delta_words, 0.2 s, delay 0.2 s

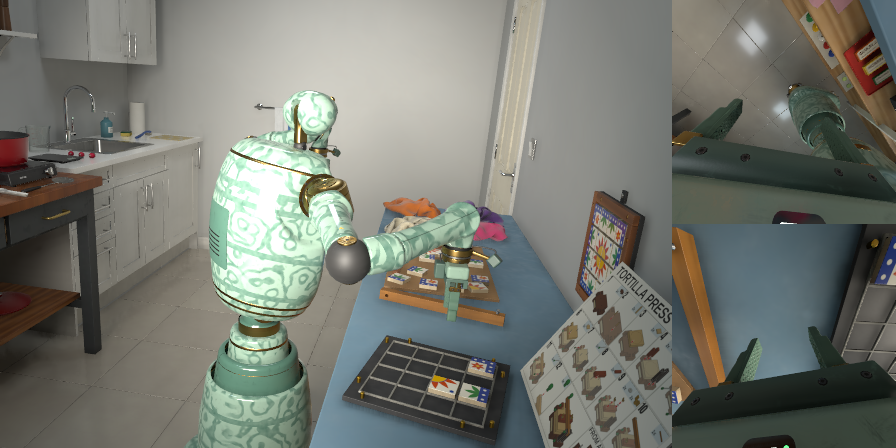R 298 498 1144, 1 100 0, -10 0 -99, 66. L -45 403 1935, 0 100 0, 44 0 -90, 110. Base. Camera 569, 2 26 96, 100 -7 0

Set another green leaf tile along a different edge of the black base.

R right 24 away 101 ccw 7 L right 0 tipaway 0 B500500500
